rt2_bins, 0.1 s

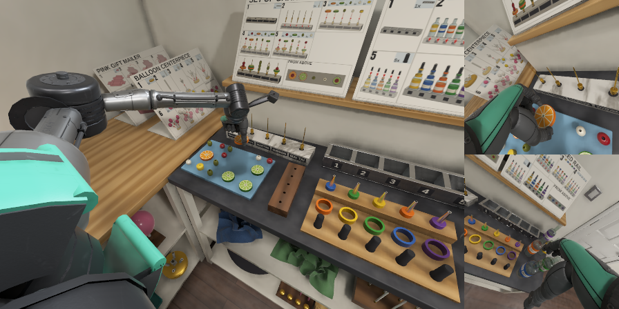R 441 -177 282, 0 0 -100, 100 0 0, 96, tips 15 -12 123, 21 106 124, 4 106 125, -13 107 122, -28 104 102. L 556 431 96, 6 -4 -100, -58 -81 0, 29, tips 15 -16 124, 15 -77 125, 6 -44 68, -10 -41 61, -22 -40 55. Base. Head 41 35. Camera 124 57 516, 53 53 -66, 65 -76 -9

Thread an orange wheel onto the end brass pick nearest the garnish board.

0 128 128 128 128 128 128 0 128 128 128 128 128 128 128 128 128 128 128 128 128 128 128 135 140 139 128 128 130 218 128 128 128 128 128 128 128 128 128 128 128 128 128 128 128 128 128 128 128 128
